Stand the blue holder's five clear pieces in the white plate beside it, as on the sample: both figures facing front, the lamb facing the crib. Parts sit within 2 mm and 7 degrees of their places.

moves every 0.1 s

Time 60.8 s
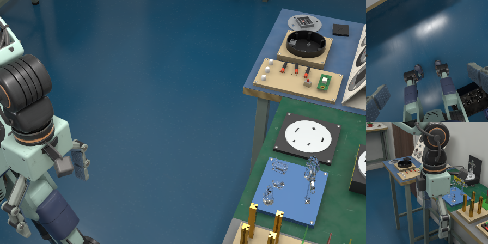C543 R438699409500600500445500416138e382586461

hold
B502502500
B508507500
B516514500
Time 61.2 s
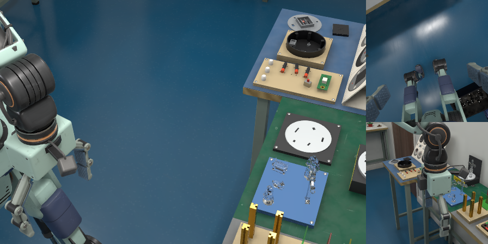C543 R441699409501600500445501416138e384586461

B524520500
B530525500
B535529500
B538532500
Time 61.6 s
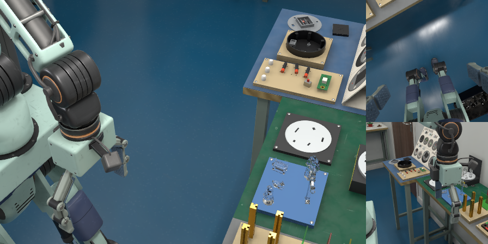C543 R459699411500600500445500416138e400586463

B539533500
B538533500
B536531500
B532527500
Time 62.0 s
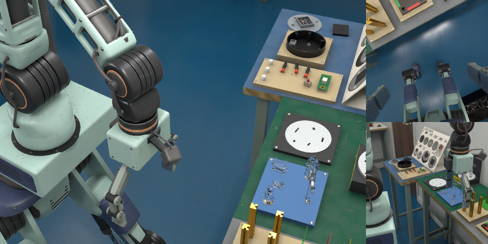C543 R481699414500600500445500416138e422586466

B526522500
B520517500
B513511499
hold
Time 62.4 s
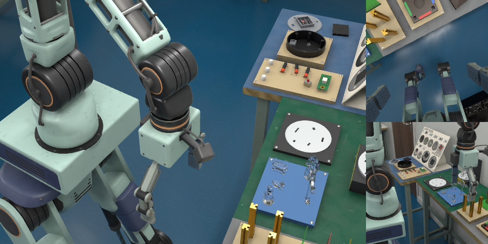C543 R491699415500600500445500416138e435586467

hold
hold
hold
hold
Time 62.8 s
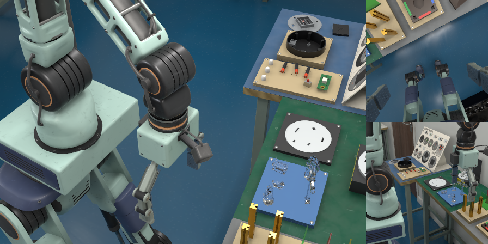C543 R491699415500600500445500416138e435586467

hold
R502500502500500500460
R506500505500500500460
R515500513500500500460
R524500521500501500460
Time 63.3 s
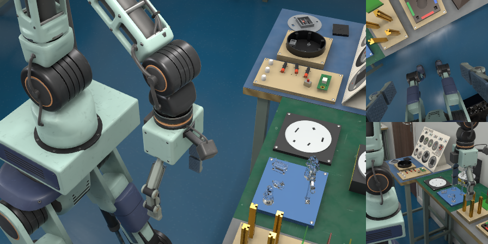C543 R494699418500600500445500416114e435586467

R533500528500501500460
R538500532500501500460
R540500534500501500460
R541500535500501499460
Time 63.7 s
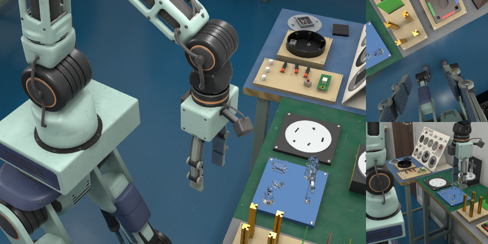C543 R510699431499600500444499417056e441586466

R540500535501502499470
R540500535
R541500534500501499500
R541501534500501499500
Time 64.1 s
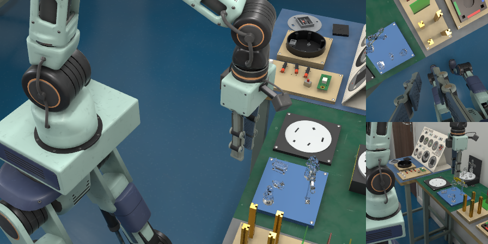C543 R527699447499600500442499419026e452588465

R540503535500501499500
R540507534500502499500
R540516533
R536525531501501499500
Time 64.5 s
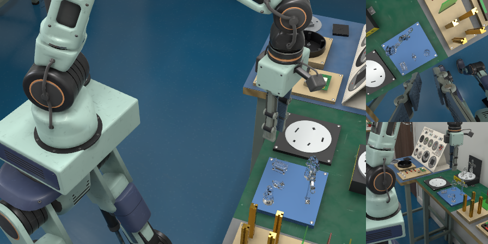C543 R545702462499600499440499420026e467593465

R527529524
R518527515
R509519506
R503510501
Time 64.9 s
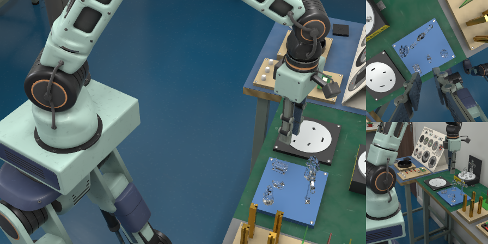C543 R554714470500600500440500420026e478599466

R500503499
hold
hold
hold
R500501500
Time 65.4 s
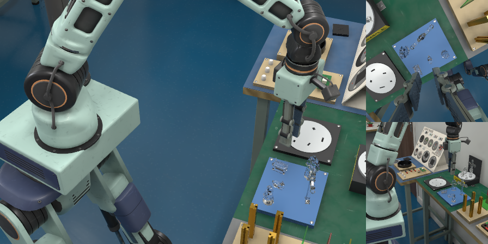C543 R554714469500600500440500420026e478599466

R499504500
R498512500
R498521499
R497531499
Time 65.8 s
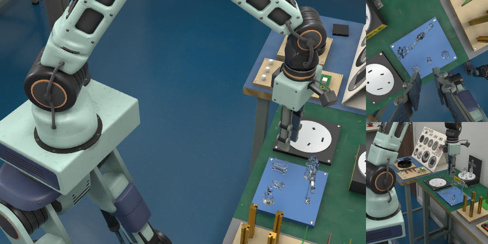C543 R553720469500600500440500420026e480600465

R496537498500499501500
R497539499
R497539499
R498536500
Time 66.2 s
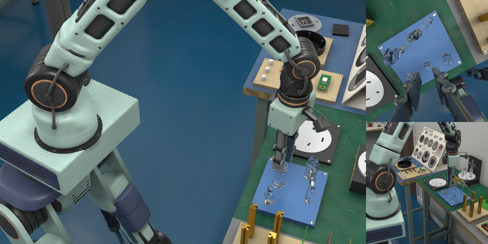C543 R551737469499600500440500420026e489606464

R500529500
R500520500
R500510500
R499503500
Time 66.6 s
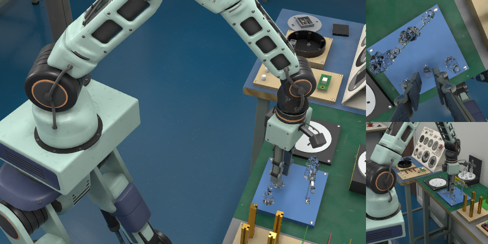C543 R551746469499600500440500420026e494610464

hold
hold
hold
R500506500
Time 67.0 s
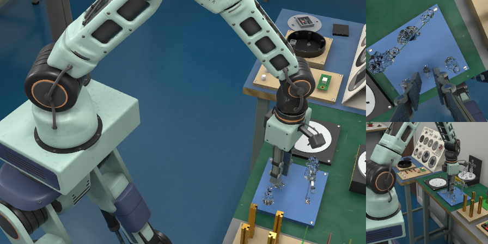C543 R551746469500600500440500420026e494610464

R501513500
R501517500
R500515500
R500508500
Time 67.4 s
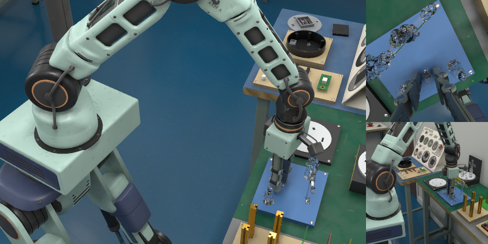C543 R551753469499600500440500420026e497614464

hold
R500500500
hold
R500500500500500500474
hold
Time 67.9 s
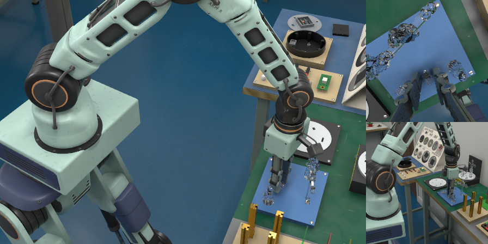C543 R551753468499600500440500420021e497614464

hold
hold
hold
hold
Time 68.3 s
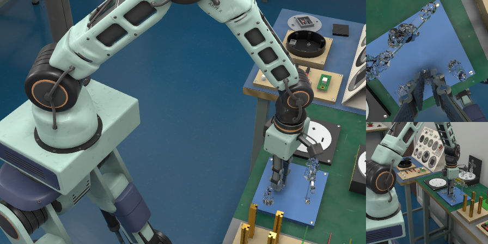C543 R551753469499600500440500420014e497614464

R500499500
R500495500
R500490500
R500483500500497500500
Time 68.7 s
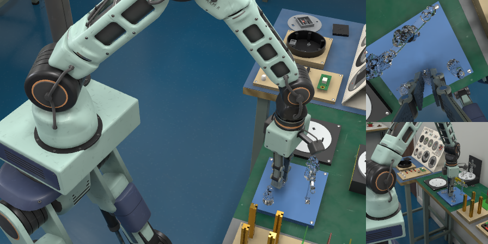C543 R551750469499600500441500419014e496613464

R500479501500494500500
R502483504500489500500
R503492508500483500500
R505498512500481500500
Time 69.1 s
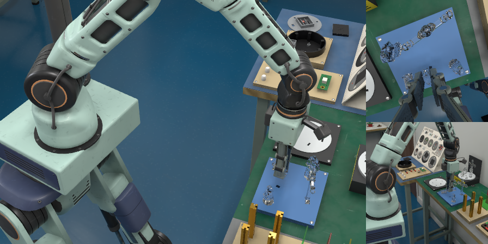C543 R552744471500600500458500409014e493610464

R506500515500481500500
R507500518500481500500
R508500520500481500500
R509500521500481500500
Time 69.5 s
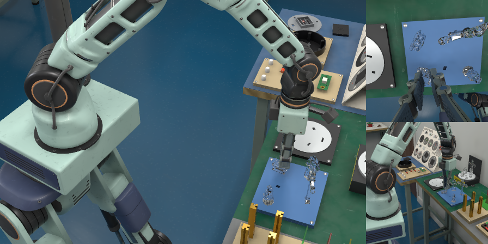C543 R556744479500600500486500401014e495611465

R508500520500481500500
R508500521500481500500
R508500521500481500500
R508500520501481500500
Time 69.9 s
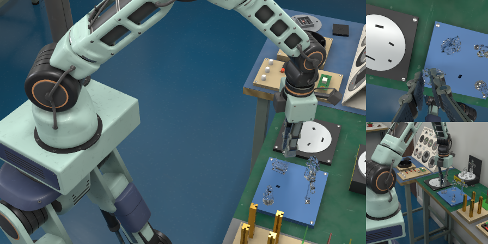C543 R559744488499600500516500401014e498614467

R508500520501481500500
R508500520500481500500
R509500521500481500500
R508500520500481500500
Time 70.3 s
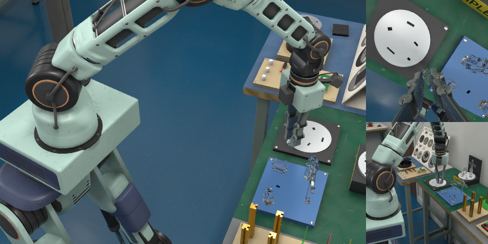C543 R563744497499600500544500410014e501618468

R508500520500480499500
R508500519500481499500
R507501517500482500500
R505503513500482500500
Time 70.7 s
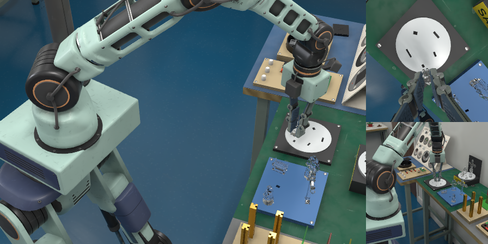C543 R566744505500600500568500427014e504621471

R503505509500482500500
R502510505501486500500
R501515502501492500500
R501513500
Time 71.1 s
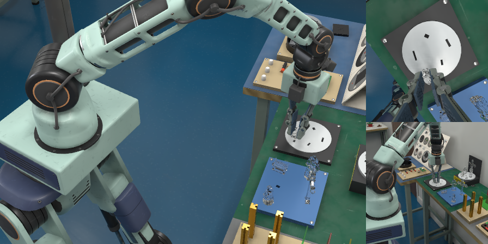C543 R567749507500600500580501440014e507625470

R500508500
hold
hold
hold
R500500500
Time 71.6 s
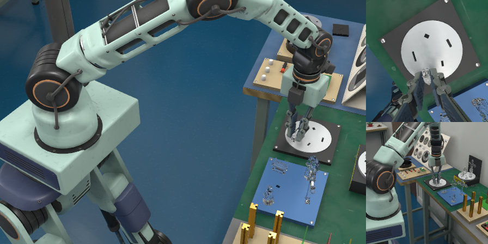C543 R567750507500600500580500440014e508626471

R500502500500499500500
R499503500
R499503500
R499504500
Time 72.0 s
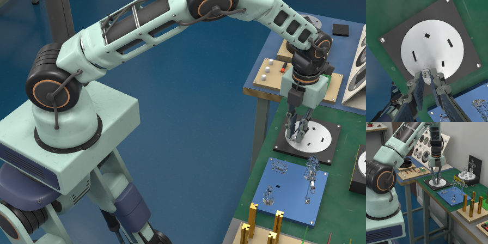C543 R566751507500600500580500441014e508627471

R500504500
R500503500
R500503500
R500503500
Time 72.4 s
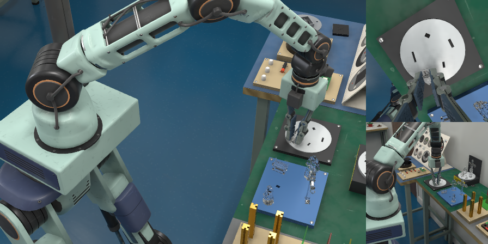C543 R566753507500600500580500441014e508628471

hold
hold
R500500500500500500510
hold
hold
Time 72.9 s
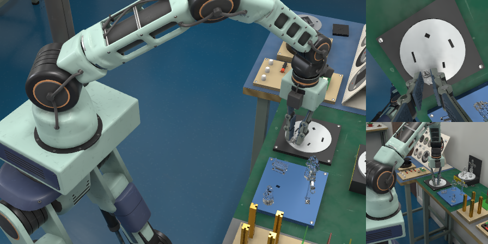C543 R566753507500600500580500441022e508628471

hold
hold
R500496500500501500500
R500489500500502500500
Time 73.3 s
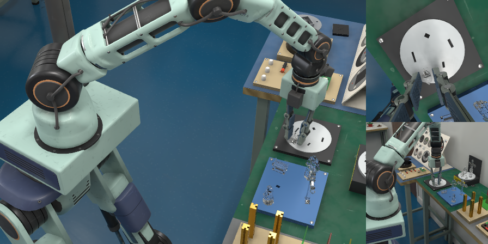C543 R566752507500600500580500440024e508628471

R499477499500506500500
R498468497500511500500
R497471495500516500500
R496480492500519500510
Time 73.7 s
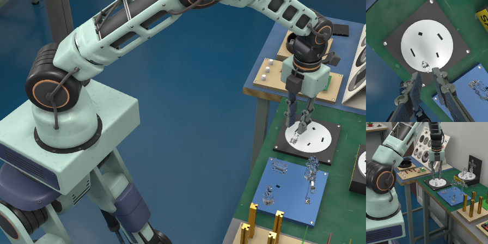C543 R565740506500600500567500426025e503620470

R495490490500519501500
R494496487500519501500
R494500486500519500500
R493500486500520500500
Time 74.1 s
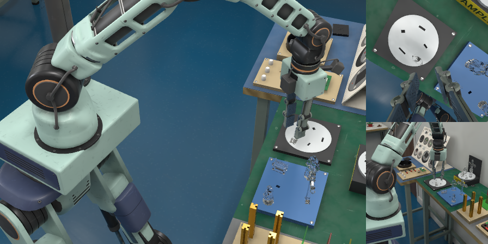C543 R563739500500600500542500409034e500616470

R492500486500519500500
R493500485499519500500
R493500486499519500500
R493500486500519500500
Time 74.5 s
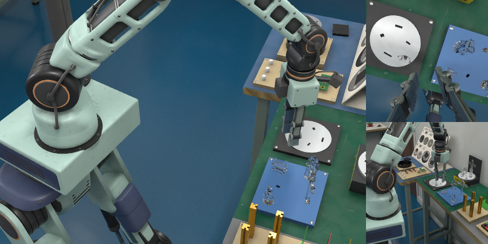C543 R560738494500600500514500401034e497613470

R493500486500519500500
R493500485500519500500
R493500486500518500500
R493500486500519500500
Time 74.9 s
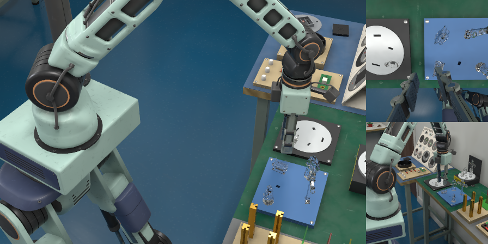C543 R557739487500600500485500401034e494610469

R494500487500520500500
R494501489500519500500
R496503491500518500500
R497507494500518500500
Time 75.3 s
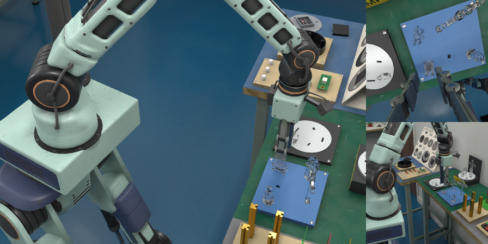C543 R554739483500600500457500410034e492609470

R498513497500513500500
R499517498500507500500
R499514499500503501500
R500508500
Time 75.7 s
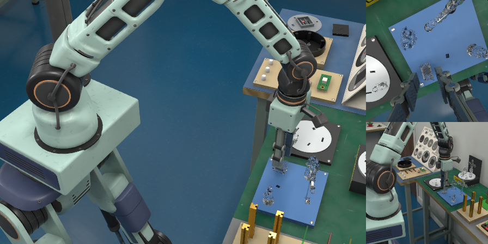C543 R554745482499600500448500415034e495611471

hold
R500501500
hold
hold
R500506500
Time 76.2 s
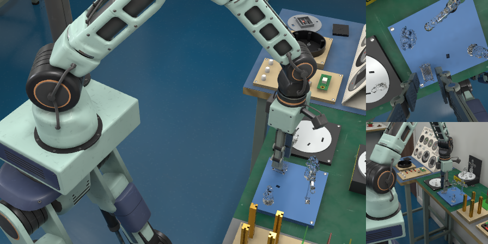C543 R554746482500600500448500415034e495612471

R500513500
R500516500
R501514500
R500508499
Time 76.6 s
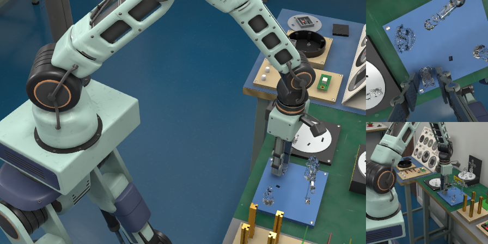C543 R554753482499600500448500415034e499615471

hold
hold
hold
R500500500500500500466
hold
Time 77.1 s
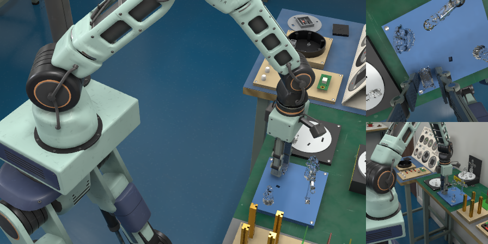C543 R554753482500600500448500415033e499615471

hold
hold
hold
hold
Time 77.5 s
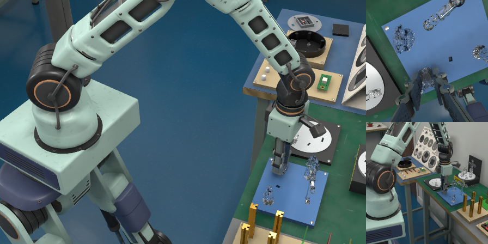C543 R554753482500600500448500415021e499615471

R500499500
R500495500
R500490500500501500500e495494497
R501483501500505500500e491491498
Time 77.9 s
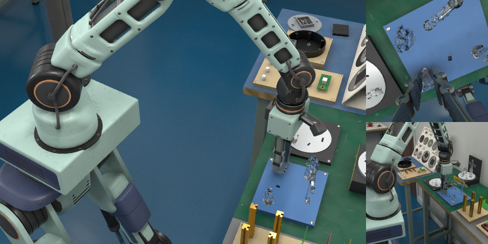C543 R554751482500600500447500415021e498614471

R501479502500510500500e489489502
R501484505500514500500e492492506
R503492507500518500500
R505499510500519500500
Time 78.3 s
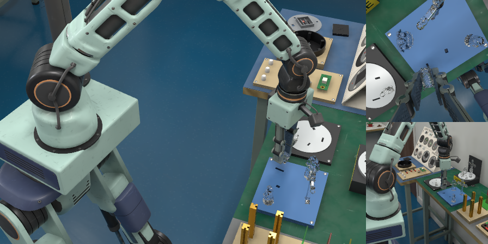C543 R555744484500600500431500428021e495611473

R507500514500519500500
R507500517500519500500
R508500519500520500500
R508500518500519500500
